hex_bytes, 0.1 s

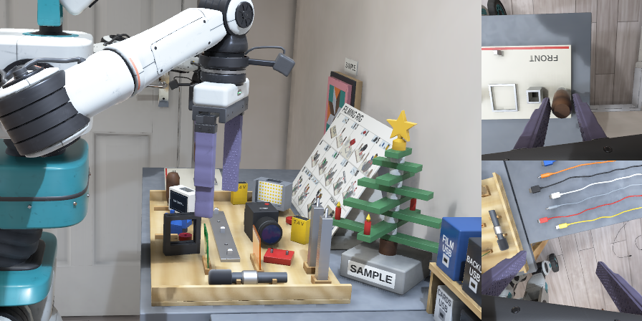R -19 283 947, 0 100 0, -24 0 -97, 128. L -101 458 2010, 0 100 0, -25 0 97, 41. Base. Camera 535, 1 24 97, 100 -5 0

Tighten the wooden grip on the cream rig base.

8008008008008008000007FC7F67FD7FF80355CAE2800800800
